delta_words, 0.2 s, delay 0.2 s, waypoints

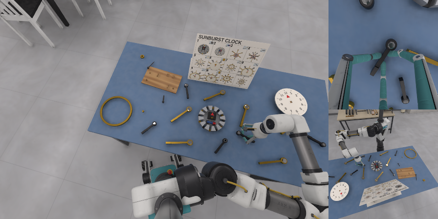R 489 922 179, 0 100 0, 55 0 84, 19, tips 0 -11 198, 16 9 199, -16 9 200. Base. Camera 1755, -1 93 36, 100 1 0

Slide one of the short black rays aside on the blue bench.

R up 2 tipaway 0 open 6t500496500i502500500m497500500 B500500500
